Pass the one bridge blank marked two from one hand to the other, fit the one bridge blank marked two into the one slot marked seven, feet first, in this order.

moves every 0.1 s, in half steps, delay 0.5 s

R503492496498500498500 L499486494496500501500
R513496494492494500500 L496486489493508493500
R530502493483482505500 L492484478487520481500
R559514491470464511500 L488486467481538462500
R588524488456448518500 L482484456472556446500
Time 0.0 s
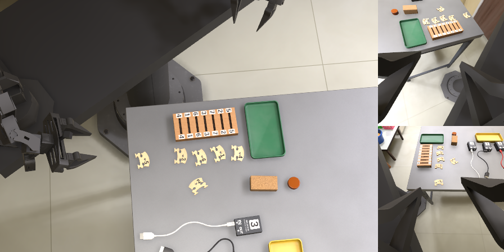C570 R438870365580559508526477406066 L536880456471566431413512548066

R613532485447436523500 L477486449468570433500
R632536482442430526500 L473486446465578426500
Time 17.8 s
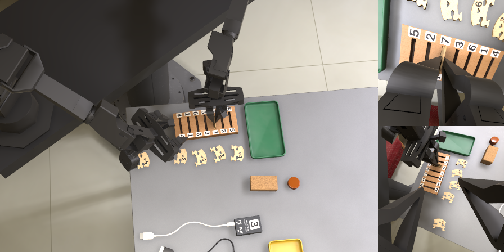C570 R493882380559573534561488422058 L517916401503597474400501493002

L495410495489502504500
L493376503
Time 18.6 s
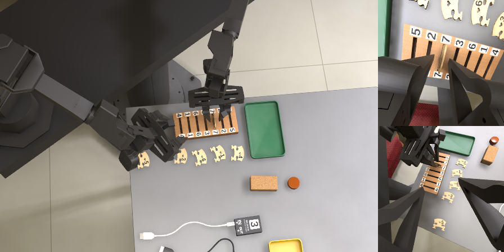C570 R493882380559573534561488422058 L517914402503597475400501493024

hold
hold
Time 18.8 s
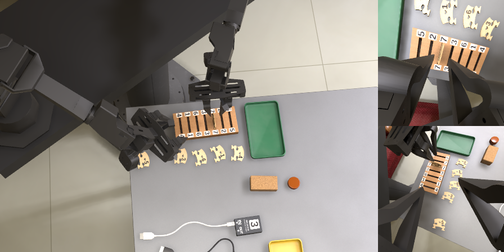C570 R493882380559573534561488422058 L517907402503597474400501492024

hold
hold
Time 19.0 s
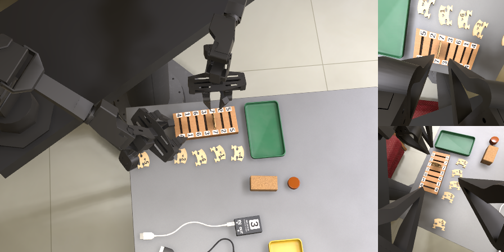C570 R493882380559573534561488422058 L517898404503597474400501493024

hold
hold
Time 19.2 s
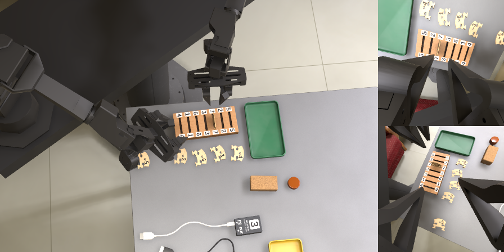C570 R493882380559573534561488422058 L517892405502597474400501493024

hold
hold
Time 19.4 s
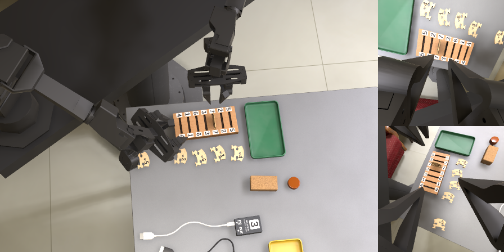C570 R493882380559573534561488422058 L517891405503597474400501493024

hold
hold
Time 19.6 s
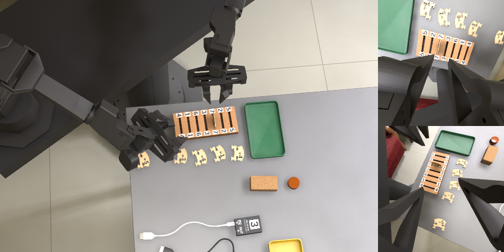C570 R493882380559573534561488422058 L517891405503597474400501493024

hold
hold
